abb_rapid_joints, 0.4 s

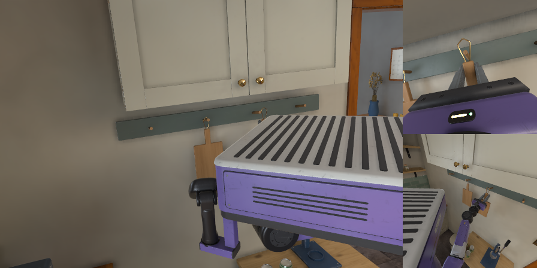R joints 143 90 -71 125 1 -26 -89, 502 -565 1555, 68 -67 31, -70 -71 0, 28. Torso joints 549. Camera 97 776 1888, 48 -84 -26, -88 -47 -9
MoveAbsJ [143.1,89.6,-71.3,124.5,1.2,-26.4,-88.6], vmax, fine, tool0;
g_MoveTo 27.6;
Set_torso [548.6];

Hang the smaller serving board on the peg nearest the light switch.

MoveAbsJ [146.0,88.5,-71.9,110.4,0.7,-9.3,-88.4], vmax, fine, tool0;
g_MoveTo 0.0;
